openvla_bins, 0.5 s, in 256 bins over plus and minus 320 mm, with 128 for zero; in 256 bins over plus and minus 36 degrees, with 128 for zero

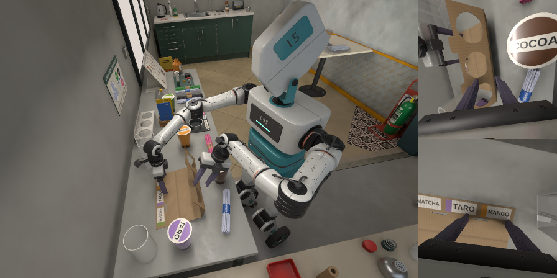R -237 232 1020, 5 74 67, -22 -65 73, 108. L -32 198 869, -42 74 54, 89 19 42, 50. Base. Camera 862, -5 -74 -68

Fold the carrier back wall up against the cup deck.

128 128 128 128 128 128 221 109 141 135 135 149 106 100 128 128 128
